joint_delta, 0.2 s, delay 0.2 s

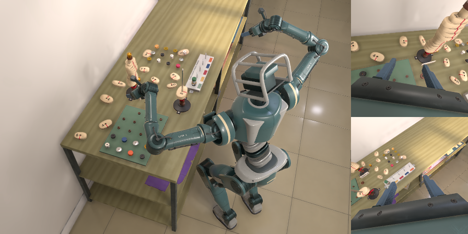R joints 151 63 -103 113 -79 82 42, 434 -258 399, 72 13 -68, 17 -98 0, 71. L joints 135 81 -121 110 -111 66 46, 518 444 217, 71 17 -68, 23 -97 0, 70. Torso joints 246. Base. Camera -686 910 1585, 53 -33 -78, -52 -85 0

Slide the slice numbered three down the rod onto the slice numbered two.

R499500499499500500499500 B489522438
